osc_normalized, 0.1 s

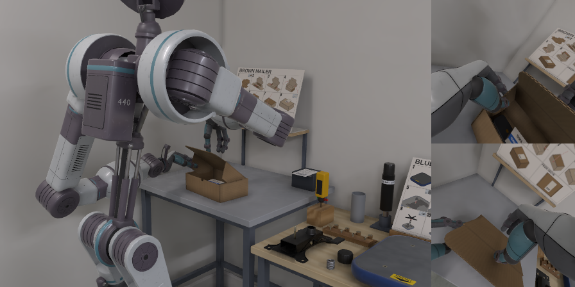R 627 329 205, -9 -1 -100, 99 12 -10, 60, tips 22 18 153, 30 98 155, 6 98 155. L 610 454 117, 86 -39 -34, -45 -88 -13, 4, tips 22 -42 154, 30 -68 155, 6 -65 152. Base. Camera -736 -1054 637, 69 69 -21, 71 -70 0

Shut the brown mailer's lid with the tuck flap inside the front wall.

[0.000, 0.000, 0.000, 0.000, 0.006, 0.006, -0.01, 0.000, 0.000, 0.000, 0.000, 0.000, 0.000, 0.000, 0.000, 0.000, -0.002, 0.005, -0.002, 0.000, 0.000, 0.000, 0.79, -0.004, 0.028, 0.001, 0.000, -0.032, 0.007, 0.000, -0.030, 0.006, 0.000, 0.000, 0.000]
